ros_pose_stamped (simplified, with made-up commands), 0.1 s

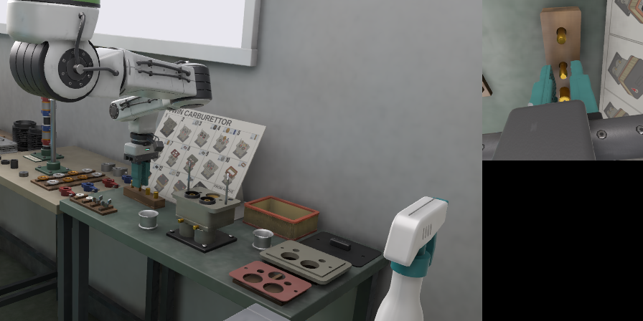R 806 366 855, 0 0 -100, 100 9 0, 20. Base. Camera -104 -782 1306, 75 62 -24, 65 -75 8
pose: {position: {x: 0.8061, y: 0.3658, z: 0.8545}, orientation: {x: -0.675, y: -0.738, z: 0.000, w: 0.000}}
gripper: {position: 0.0198}
base: {forward: 0.0000, left: 0.0000, turn_left: 0.000}

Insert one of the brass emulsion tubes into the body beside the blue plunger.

pose: {position: {x: 0.8061, y: 0.3660, z: 0.8542}, orientation: {x: -0.674, y: -0.738, z: 0.001, w: 0.000}}
gripper: {position: 0.0000}
